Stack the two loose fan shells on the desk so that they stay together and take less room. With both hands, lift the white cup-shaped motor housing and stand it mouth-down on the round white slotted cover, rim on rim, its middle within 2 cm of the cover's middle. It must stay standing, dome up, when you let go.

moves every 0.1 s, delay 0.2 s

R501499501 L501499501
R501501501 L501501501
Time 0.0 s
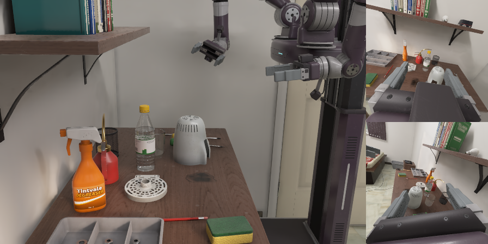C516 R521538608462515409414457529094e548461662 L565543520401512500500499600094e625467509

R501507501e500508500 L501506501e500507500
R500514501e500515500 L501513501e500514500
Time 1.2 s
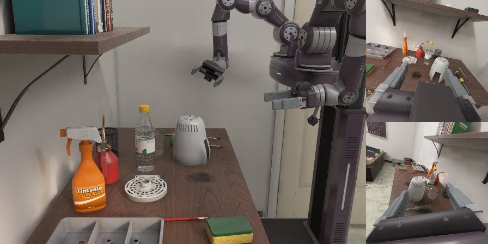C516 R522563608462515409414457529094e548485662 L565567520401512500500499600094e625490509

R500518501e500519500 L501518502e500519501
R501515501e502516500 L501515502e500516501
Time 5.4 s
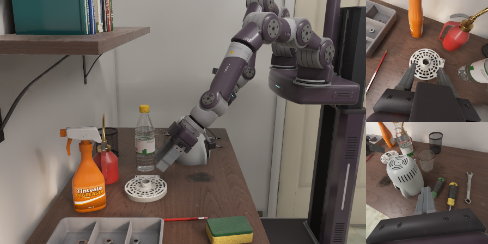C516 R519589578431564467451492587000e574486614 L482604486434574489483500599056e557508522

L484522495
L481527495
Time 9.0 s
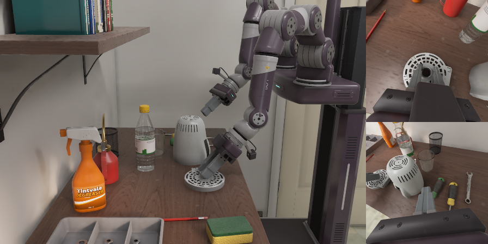C516 R519589578431564467451492587000e574486613 L515616498433574489483499599027e568506520

hold
hold
L501499501500500500500
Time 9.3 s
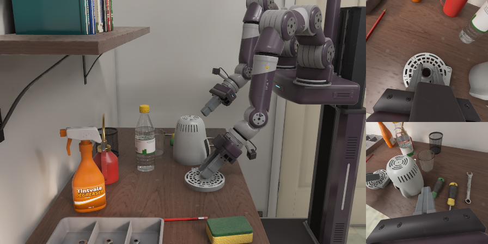C516 R519589578431564467451492587000e574486614 L515616499434574489483499599027e568506520

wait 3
L501498501500500500520
hold
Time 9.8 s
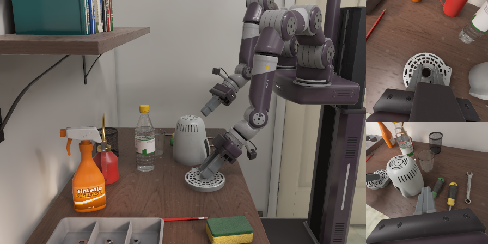C516 R519589578431564467451492587000e574486614 L515616499434574490483499599027e568506520

hold
hold
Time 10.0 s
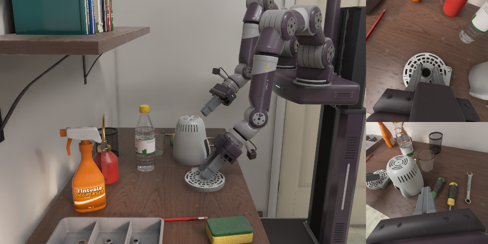C516 R519589578431564467451492587000e574486614 L515616499434574490483498599048e568506520

L501498501499501500500
L504492503499503499500
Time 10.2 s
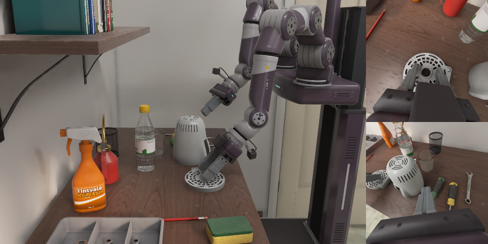C516 R519589578431564467451492587000e574486614 L515616499434574490483498599047e568506520

L508484507501505499500
L510474514503508499500
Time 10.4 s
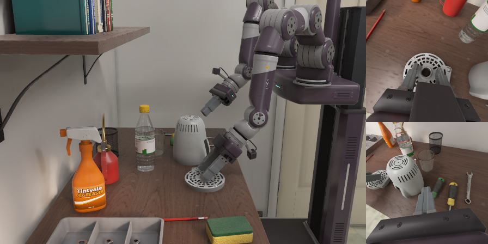C516 R519589578431564467451492587000e574486614 L515615499434574490485499599047e569505520

L510466522504511499500
L507460530505514498500
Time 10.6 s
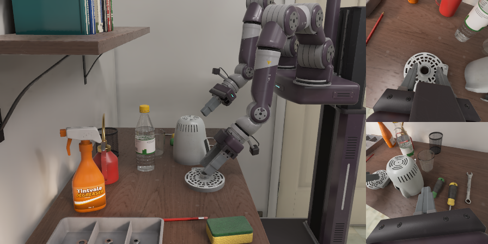C516 R519589578431564467451492587000e574486614 L517610501434575495490497599047e571499520

L505460534506514498500
L503464533506513499500
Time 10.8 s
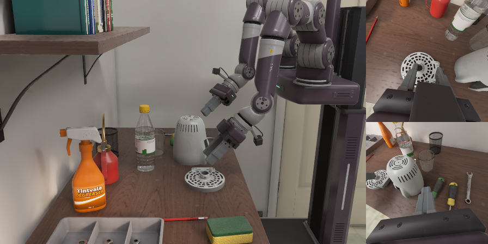C516 R519589578431564467451492587000e574486614 L519602507435576504500494600047e573491523

L501471530506512499500
L500479524505509499500
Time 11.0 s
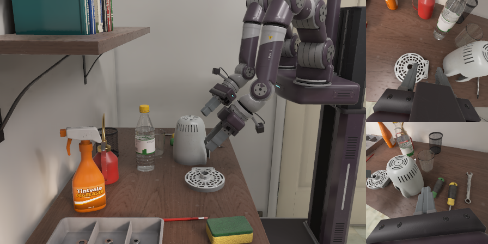C516 R519589578431564467451492587000e574486614 L520594514436576513509491599047e575484526

L500485517503506499500
L500491510502504500500
